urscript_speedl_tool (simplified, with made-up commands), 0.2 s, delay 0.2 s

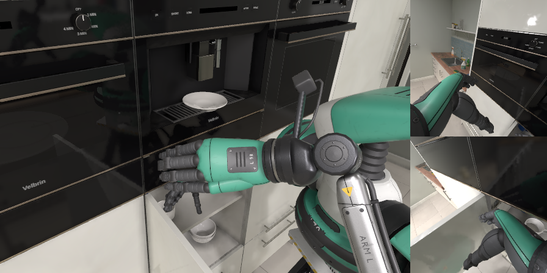R -45 706 786, -8 69 -72, -93 20 30, 96, tips 15 -12 123, 21 106 124, 4 106 125, -13 107 122, -28 104 102. L 2 285 437, -36 61 70, 93 19 31, 96, tips 15 12 123, 21 -106 124, 4 -106 125, -13 -107 122, -28 -104 102. Camera 999, 2 48 88, 100 -4 0

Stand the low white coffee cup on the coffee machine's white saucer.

right: speedl(in_tool([-0.214, 0.084, 0.031, -0.50, 0.11, 0.09]), a=5)
right: rq_move(0)
right: set_thumb([0.000, 0.000, 0.000])
right: set_index([0.000, 0.000, 0.000])
right: set_middle([0.000, 0.000, 0.000])
right: set_ring([0.000, 0.000, 0.000])
right: set_little([0.000, 0.000, 0.000])
left: speedl(in_tool([0.000, 0.000, 0.000, 0.00, 0.00, 0.00]), a=5)
left: rq_move(0)
left: set_thumb([0.000, 0.000, 0.000])
left: set_index([0.000, 0.000, 0.000])
left: set_middle([0.000, 0.000, 0.000])
left: set_ring([0.000, 0.000, 0.000])
left: set_little([0.000, 0.000, 0.000])
